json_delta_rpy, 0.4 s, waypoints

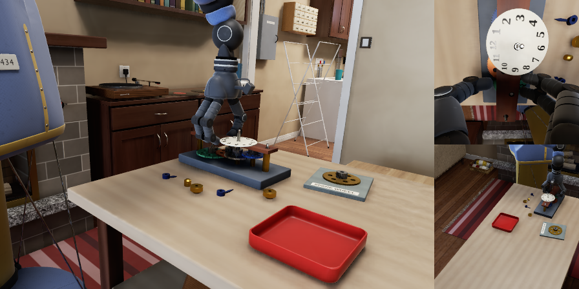R 723 0 69, -1 -2 -100, -54 -84 3, 50, tips 0 -37 160, 15 35 162, -15 36 162. Camera 845 -823 278, -15 95 -26, 98 17 4

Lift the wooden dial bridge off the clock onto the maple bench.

{"arm": {"position": {"x": -1.0, "y": 0.4, "z": -0.6}, "rotation": {"roll": 0.0, "pitch": -0.1, "yaw": 0.0}, "grip": 0.31, "thumb": {"thumb_x": 0.0, "thumb_y": 2.0, "thumb_z": -1.0}, "index": {"index_x": 0.0, "index_y": -2.0, "index_z": -1.0}, "middle": {"middle_x": 0.0, "middle_y": -2.6, "middle_z": -1.0}}}
